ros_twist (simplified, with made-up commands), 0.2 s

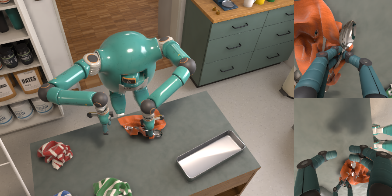R 463 -241 959, -1 2 -100, -97 25 1, 26, tips 0 -22 130, 12 21 131, -12 21 130. L 529 -29 904, -2 3 -100, 100 -8 -2, 0, tips 0 1 143, 12 -1 146, -12 -1 145. Base. Camera 1274 -280 2101, -62 20 -76, 32 95 -1

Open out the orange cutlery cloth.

right_twist: {linear: {x: 0.001, y: 0.012, z: -0.002}, angular: {x: -0.05, y: 0.01, z: 0.00}}
right_gripper: {position: 0.026}
right_thumb: {thumb_x: 0.000, thumb_y: 0.000, thumb_z: 0.000}
right_index: {index_x: 0.000, index_y: 0.000, index_z: 0.000}
right_middle: {middle_x: 0.000, middle_y: 0.000, middle_z: 0.000}
left_twist: {linear: {x: 0.030, y: -0.006, z: -0.039}, angular: {x: -0.09, y: -0.08, z: 0.05}}
left_gripper: {position: 0.000}
left_thumb: {thumb_x: 0.000, thumb_y: 0.000, thumb_z: 0.000}
left_index: {index_x: 0.000, index_y: 0.000, index_z: 0.000}
left_middle: {middle_x: 0.000, middle_y: 0.000, middle_z: 0.000}
cmd_vel: {linear: {x: 0.000, y: 0.000}, angular: {z: 0.00}}
